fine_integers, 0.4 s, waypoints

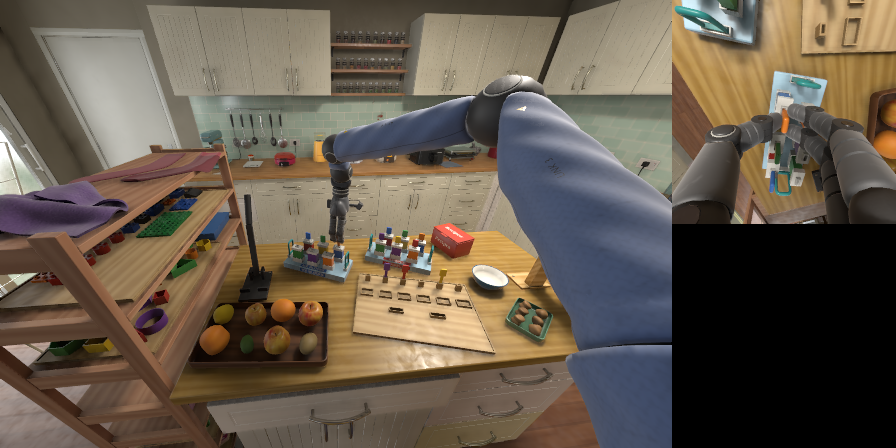R 901 -91 147, -5 3 -100, -94 34 6, 3, tips 0 -12 176, 15 13 178, -15 12 178. Base. Head -5 30. Camera 149 -12 640, 86 -8 -50, -9 -100 0
90056,-9128,14700,17939,-25511,-856,270,0,-1246,17615,1517,1339,17773,-1517,1210,17836,0,0,0,-903,5155

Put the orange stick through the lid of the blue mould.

89992,-9095,13250,17958,-25526,-848,0,0,-445,17315,1517,539,17473,-1517,369,17533,0,2,3,-878,5155
